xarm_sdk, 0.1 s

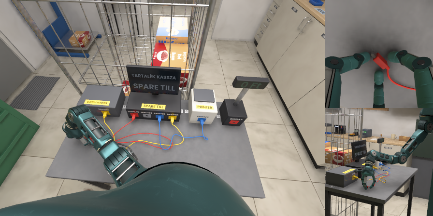R 277 497 16, 0 0 -100, 34 -94 0, 36, tips 0 -27 152, 23 13 152, -23 13 152. Base. Head 17 54. Camera 100 22 724, 56 17 -81, 29 -96 0
arm.set_servo_cartesian([277.1, 497.5, 15.6, 179.9, 0.0, 19.7])
arm.set_gripper_position(210)
arm.move_thumb(0.0, -26.5, 152.2)
arm.move_index(23.0, 13.3, 152.3)
arm.move_middle(-23.0, 13.3, 152.3)
base.move(0.0, 0.0, 0.0)
head.move(17.1, 54.4)

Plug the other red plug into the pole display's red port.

arm.set_servo_cartesian([277.1, 497.6, 17.5, 179.9, 0.0, 19.8])
arm.move_thumb(0.0, -26.7, 152.4)
arm.move_index(22.4, 13.2, 152.3)
arm.move_middle(-22.8, 13.6, 152.2)
base.move(0.1, 0.0, 0.0)
head.move(17.2, 54.4)
